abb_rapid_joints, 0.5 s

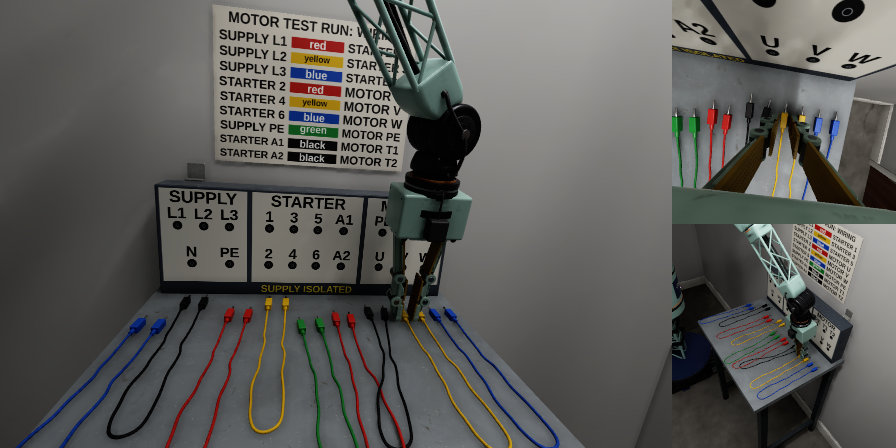R joints 41 61 78 12 39 -76, 774 -594 29, 13 6 -99, 43 -90 0, 21. Torso joints 201. Base. Camera 155 -617 337, 93 27 -24, 29 -95 7
MoveAbsJ [41.2,60.7,77.9,11.8,38.8,-75.9], vmax, fine, tool0;
g_MoveTo 21.0;
Set_torso [200.9];
Set_base [0.0,0.0,0.0];

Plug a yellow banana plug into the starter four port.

MoveAbsJ [41.2,61.0,78.1,11.9,38.3,-75.5], vmax, fine, tool0;
g_MoveTo 11.0;
Set_base [0.0,-0.1,0.0];
